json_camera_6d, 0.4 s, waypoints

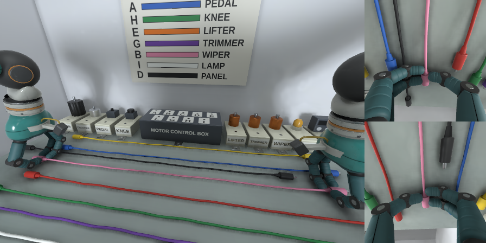R 306 147 304, 17 90 40, 14 -42 89, 6, tips 0 -13 128, 12 8 130, -12 13 130. L -373 105 395, -18 88 44, -15 42 -90, 6, tips 0 13 129, 12 -9 129, -12 -12 130. Base. Head -7 25. Camera 1063, 0 -91 -42
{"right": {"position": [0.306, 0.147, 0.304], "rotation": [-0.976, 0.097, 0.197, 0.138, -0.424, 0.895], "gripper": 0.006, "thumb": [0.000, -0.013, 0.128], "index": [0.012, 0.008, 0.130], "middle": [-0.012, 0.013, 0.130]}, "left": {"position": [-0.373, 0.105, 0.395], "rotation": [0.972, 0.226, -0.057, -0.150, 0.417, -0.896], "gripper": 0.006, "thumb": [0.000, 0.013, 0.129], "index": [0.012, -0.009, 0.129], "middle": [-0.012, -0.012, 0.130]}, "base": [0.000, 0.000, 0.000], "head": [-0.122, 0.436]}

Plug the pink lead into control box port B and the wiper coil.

{"right": {"position": [0.306, 0.118, 0.293], "rotation": [-0.952, 0.044, 0.301, 0.273, -0.314, 0.909], "gripper": 0.000, "thumb": [0.000, -0.001, 0.122], "index": [0.012, -0.003, 0.124], "middle": [-0.012, 0.002, 0.125]}, "left": {"position": [-0.362, 0.066, 0.375], "rotation": [0.997, 0.082, -0.015, -0.045, 0.375, -0.926], "gripper": 0.000, "thumb": [0.000, -0.003, 0.118], "index": [0.012, 0.003, 0.122], "middle": [-0.012, 0.003, 0.122]}, "base": [0.000, 0.000, 0.000], "head": [-0.120, 0.436]}
